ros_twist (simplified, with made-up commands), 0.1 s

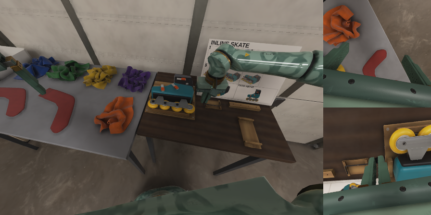R 481 -271 903, 0 -1 -100, 22 98 -1, 6. L 398 320 1108, 0 0 -100, -45 89 0, 110. Base. Camera 159 -12 1317, 60 -10 -80, -16 -99 0

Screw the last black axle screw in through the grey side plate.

right_twist: {linear: {x: 0.013, y: 0.170, z: -0.010}, angular: {x: -0.02, y: -0.01, z: 1.10}}
right_gripper: {position: 0.000}
left_twist: {linear: {x: 0.000, y: 0.000, z: 0.000}, angular: {x: 0.00, y: 0.00, z: 0.00}}
left_gripper: {position: 0.110}
cmd_vel: {linear: {x: 0.000, y: 0.000}, angular: {z: 0.00}}
